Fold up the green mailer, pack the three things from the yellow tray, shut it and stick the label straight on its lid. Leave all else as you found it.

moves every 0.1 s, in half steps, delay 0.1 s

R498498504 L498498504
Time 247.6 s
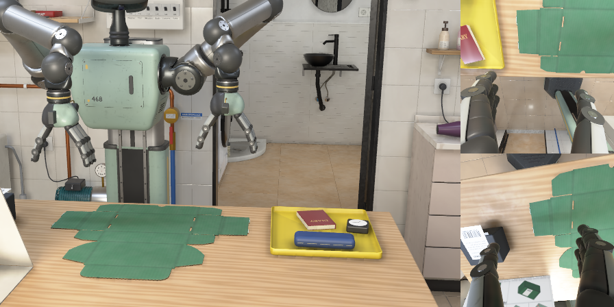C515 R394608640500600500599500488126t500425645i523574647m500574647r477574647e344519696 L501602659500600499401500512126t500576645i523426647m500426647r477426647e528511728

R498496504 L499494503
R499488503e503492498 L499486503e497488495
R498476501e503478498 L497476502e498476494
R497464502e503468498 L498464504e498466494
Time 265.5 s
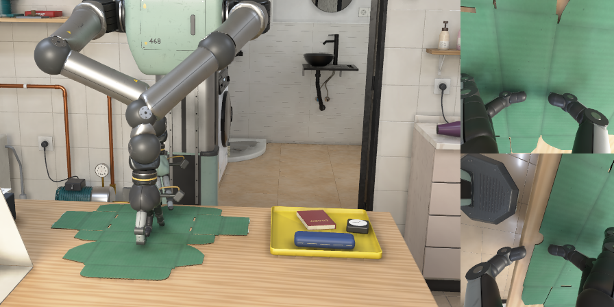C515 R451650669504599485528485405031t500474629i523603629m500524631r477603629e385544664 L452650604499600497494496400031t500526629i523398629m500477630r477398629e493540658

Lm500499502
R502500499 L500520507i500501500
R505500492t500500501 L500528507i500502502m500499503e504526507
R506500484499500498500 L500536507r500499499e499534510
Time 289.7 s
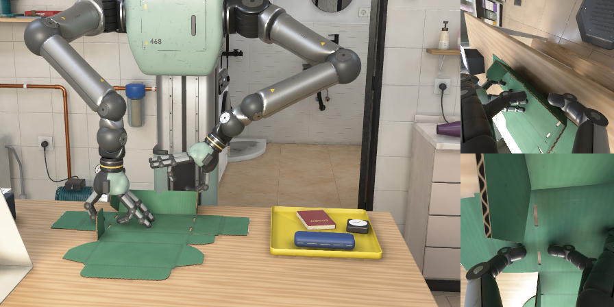C515 R425651633495600500600505495030t500475629i523604627m500523629r477605627e379533663 L467635664437576486574565517032t500526629i523398630m500476631r477399630e581552688

Rm500516508r500505493 L515482453500504500500
Rr500506492 L541456486501512490500t500500499
Ri500487511m500517508r500506492 L559446496503516482500
Rr500504494 L564454478504516476500e509442485
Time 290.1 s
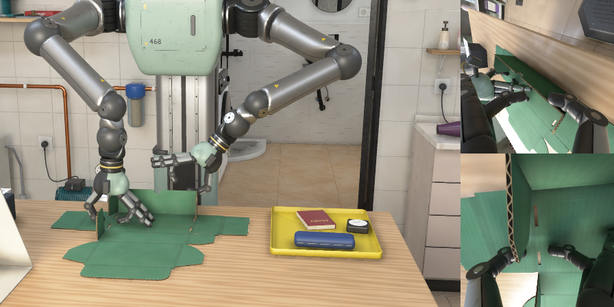C515 R425651633495600500600505495030t500475629i523604627m500523629r477607625e379533663 L471631654437577489575564514032t500526629i523398630m500476631r477399630e582547687

Ri500486511r500499501 L559474451504514476500e491454470
Rr500497503 L549496428503512479500e475470461
Ri500486511m500518509r500497503 L542510416501510480500
Ri500486511r500499501 L538514414501508480500
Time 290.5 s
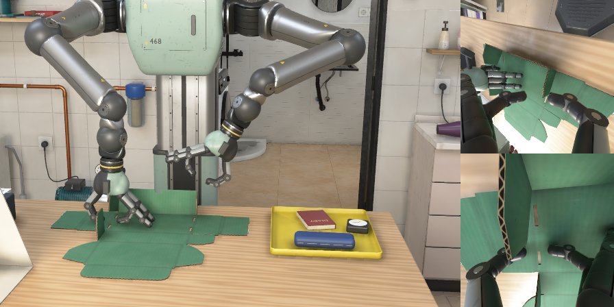C515 R425651633495600500600505495030t500475629i523604628m500523629r477606626e379533663 L484625645449586496586551506031t500525629i523398630m500476631r477399630e582538683

Ri500486511 L532518413501506480500
Ri500485511m500519509 L522524415502504477500
Rm500520509r500499501 L512532411500502474500
Ri500485511 L505538411500502474500e408496438
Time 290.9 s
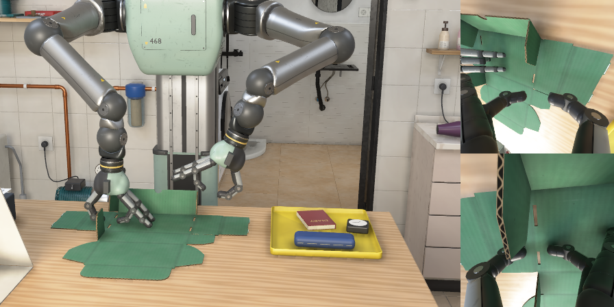C515 R426651633495600500600505495030t500475629i523603628m500522630r477605627e379532663 L492629627462592500592538503031t500525629i523398630m500476631r477399630e571536672

Ri500485512m500521509 L501542423499500477500e409500447
Ri500484512r500499501 L499550443499500479500
Rm500522509 L499558465499500484500
Ri500485512m500522508r500498501 L500562478499500487500
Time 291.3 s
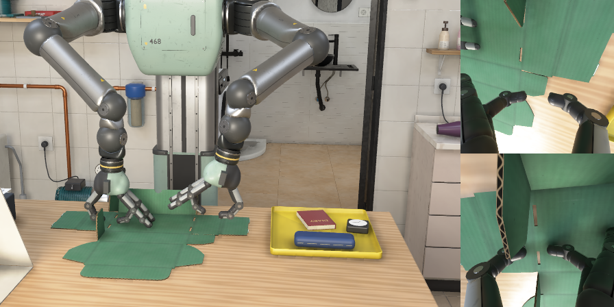C515 R426651633496600500600504495030t500475629i523603628m500522630r477605627e379532663 L493638610478597500597522502031t500525629i523398630m500476631r477399630e553537661

Rm500523508 L500552488
Ri500484512 L500538496498500497500
Ri500485512m500523508r500497502 L501524497
Ri500486511m500523508r500497502 L500510500
